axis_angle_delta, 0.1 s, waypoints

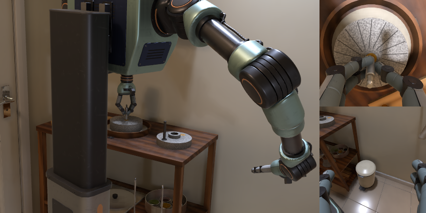R 356 -411 988, 72 52 -47, 61 -79 7, 126, tips 0 -75 146, 12 74 147, -12 74 147. L 506 463 957, 0 0 -100, -93 37 0, 1, tips 0 10 145, 12 -7 145, -12 -9 146. Base. Camera -772 -912 1490, 72 65 -26, 68 -73 5

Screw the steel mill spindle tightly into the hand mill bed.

right position: 0.0 0.1 0.0; rotation: 0.82 -0.56 -0.10 0.3
left position: 0.2 0.3 0.1; rotation: 0.00 0.00 -1.00 52.1; gripper: 0.0; thumb: 0.0 -1.3 -0.6; index: 0.0 0.7 -0.3; middle: 0.0 1.0 -0.4
base: 0.0 0.0 0.0
